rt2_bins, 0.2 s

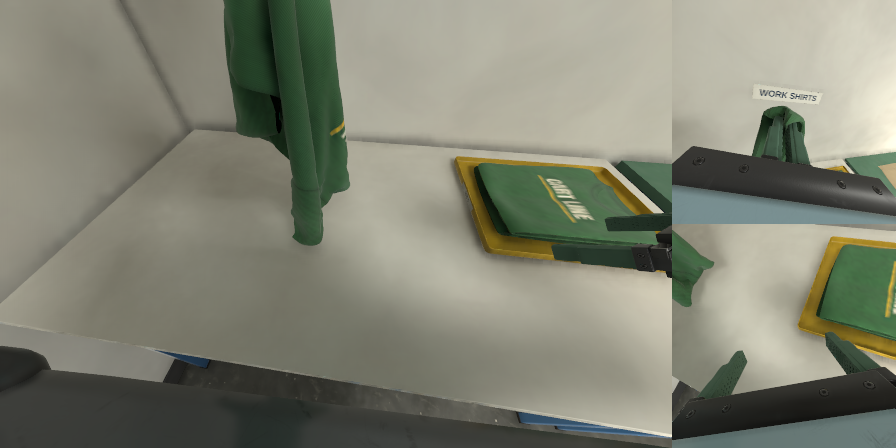R 430 -327 193, 56 32 -77, 49 -87 0, 110. L 563 132 741, 94 -34 -8, -34 -94 -1, 6. Base. Head 6 50. Camera 212 8 440, 64 6 -76, 10 -100 0

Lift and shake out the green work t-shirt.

0 128 128 144 128 128 128 0 126 128 144 129 127 128 238 128 128 128 128 128
